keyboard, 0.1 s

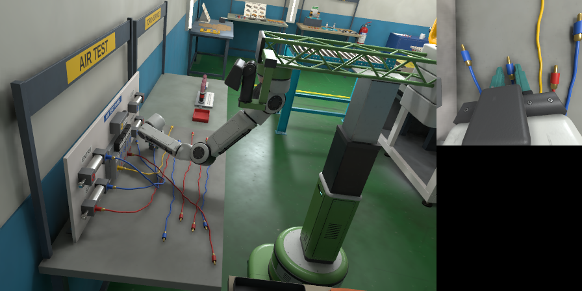R -240 935 1601, -9 87 49, 98 0 18, 27. Base. Camera 953, 6 49 87, 99 -12 0

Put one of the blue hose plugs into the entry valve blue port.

> f1 x27
